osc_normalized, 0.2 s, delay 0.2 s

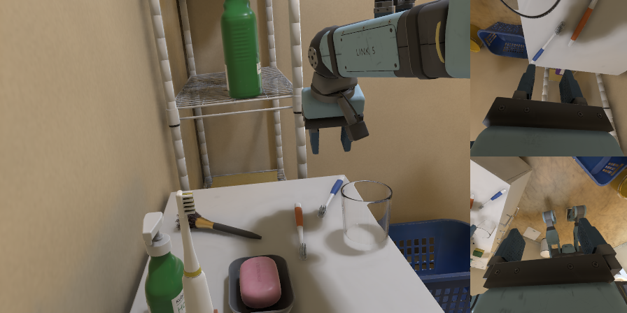R 577 98 315, 0 0 -100, 0 -100 0, 94. L 540 445 150, 22 -26 -94, 75 66 0, 45. Camera 188 1018 378, 68 -65 -34, -71 -69 -11

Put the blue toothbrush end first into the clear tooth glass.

[0.000, 0.000, 0.000, 0.000, 0.000, 0.000, -1.00, 0.043, -0.062, -0.155, -0.084, -0.051, -0.212, 0.05]
